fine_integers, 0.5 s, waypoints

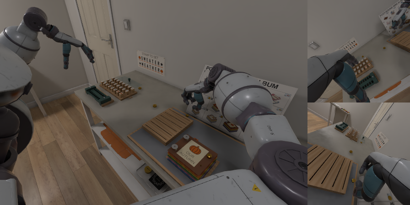R 857 14 876, 0 3 -100, 15 99 3, 14, tips 24 34 133, 26 82 135, 9 54 93. L 490 527 1084, 0 0 -100, -100 0 0, 119, tips 21 14 152, 30 -130 154, 6 -130 154. Base. Camera 279 -374 1353, 53 65 -55, 76 -65 -3
85678,1370,87633,-2281,-31266,-499,1374,2411,3415,13304,2590,8249,13489,884,5409,9300,49028,52702,108371,-22209,22208,13,11900,2137,1354,15193,2994,-12961,15360,580,-13011,15448,0,0,0

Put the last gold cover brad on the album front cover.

86789,2632,81616,-2282,-31376,-603,1343,2414,3407,13297,2534,8241,13459,886,5422,9228,49027,52665,108320,-22204,22216,-8,11900,2137,1354,15193,2994,-12960,15360,580,-13011,15448,1,-1,0
